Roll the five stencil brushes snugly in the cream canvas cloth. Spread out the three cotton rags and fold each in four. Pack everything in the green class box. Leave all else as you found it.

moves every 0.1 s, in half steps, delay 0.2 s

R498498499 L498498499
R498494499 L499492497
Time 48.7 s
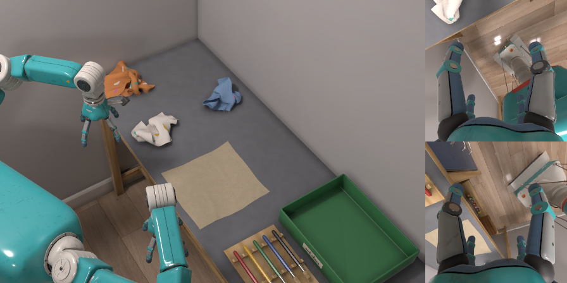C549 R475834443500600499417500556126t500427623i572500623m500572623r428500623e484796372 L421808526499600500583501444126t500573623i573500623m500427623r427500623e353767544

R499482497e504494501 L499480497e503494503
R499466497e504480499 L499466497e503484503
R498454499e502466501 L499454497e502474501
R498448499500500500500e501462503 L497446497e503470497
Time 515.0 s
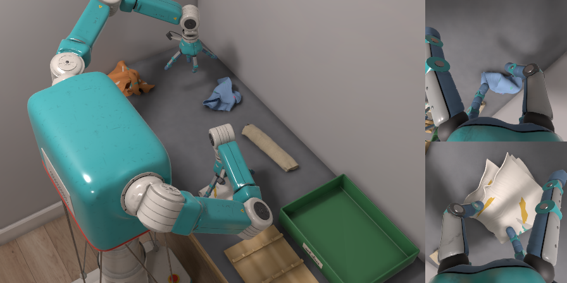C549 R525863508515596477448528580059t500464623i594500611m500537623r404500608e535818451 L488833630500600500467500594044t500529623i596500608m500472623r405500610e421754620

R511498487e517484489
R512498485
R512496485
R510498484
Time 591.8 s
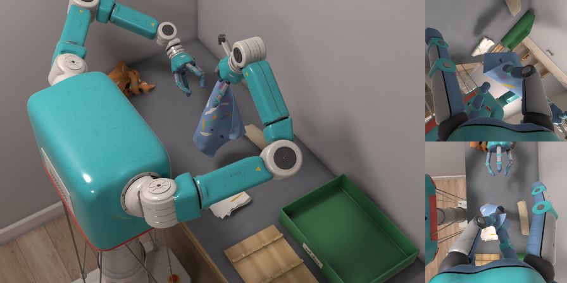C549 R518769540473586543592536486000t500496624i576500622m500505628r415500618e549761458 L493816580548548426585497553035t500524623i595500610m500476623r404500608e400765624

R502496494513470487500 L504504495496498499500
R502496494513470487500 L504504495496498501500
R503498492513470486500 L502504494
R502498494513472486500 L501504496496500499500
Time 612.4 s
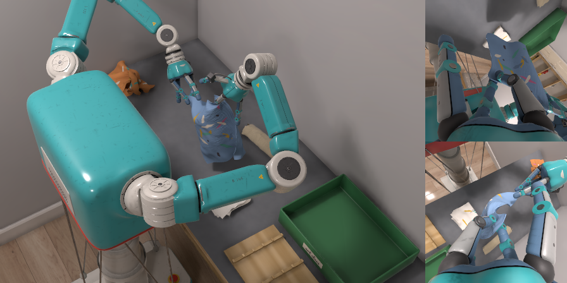C549 R513780527453585524562513577000t500496624i576500622m500505628r415500618e552765451 L487806558530573439585508552000t500507625i585500617m500495627r425500622e413731615

R471532492498516499500 L461476520526502522500
R470532496498516499500e503506492 L461476522526502522500e488470479
R470530496498516499500 L461476522528504522500e489482488
R473526497498512499500 L462478523526504522500e493486491
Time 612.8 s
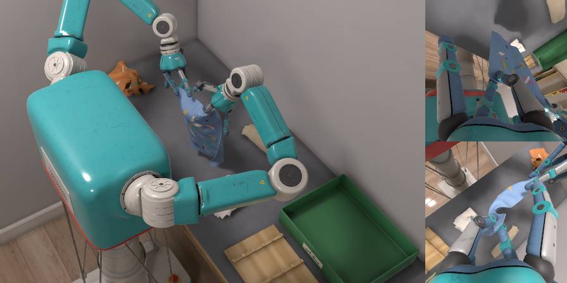C549 R507788526457586528572514568000t500496624i576500622m500505628r415500618e553768448 L479802564516588455584511552000t500507625i585500617m500495627r425500622e410719608

R477520498498510499500 L466480520523502519500e496482486
R481518500498508499500 L471482515520502515500e499480485
R485512499498506499500 L477486511517502512500e501488490
R491508497498504499500 L484490509511502510500e501496496
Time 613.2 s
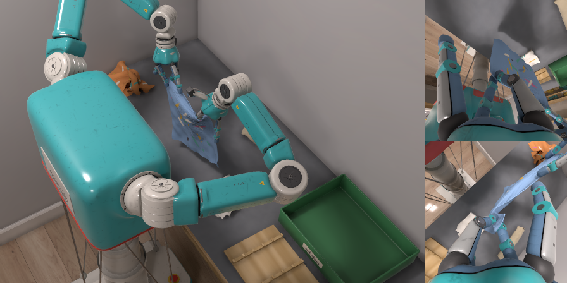C549 R502794526460586531579514560000t500496624i576500622m500505628r415500618e553769447 L470798569501596473584514553000t500507625i585500617m500495627r425500622e408716605

L489494507
hold
L497498503502500501500
hold
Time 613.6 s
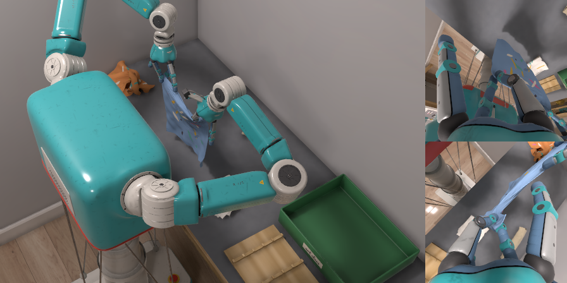C549 R499796526461586532581515557000t500496624i576500622m500505628r415500618e553770448 L467796571494598481583515553000t500507625i585500617m500495627r425500622e408714604

hold
hold
hold
R502498494
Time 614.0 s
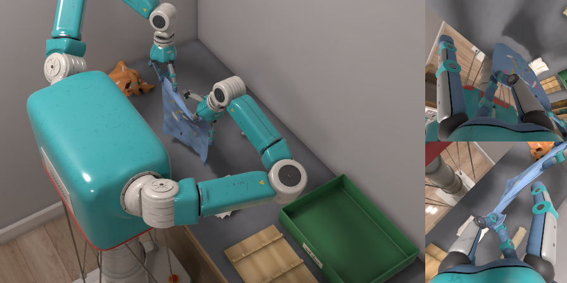C549 R499796526461586533581515557000t500496624i576500622m500505628r415500618e553770448 L467796571494598482583515553000t500507625i585500617m500495627r425500622e408714604

hold
hold
hold
hold
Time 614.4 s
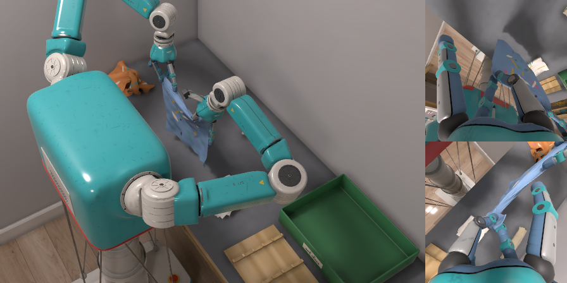C549 R499796526461586533581515557000t500496624i576500622m500505628r415500618e553770448 L467796571494598482583515553000t500507625i585500617m500495627r425500622e408714604

hold
hold
hold
hold
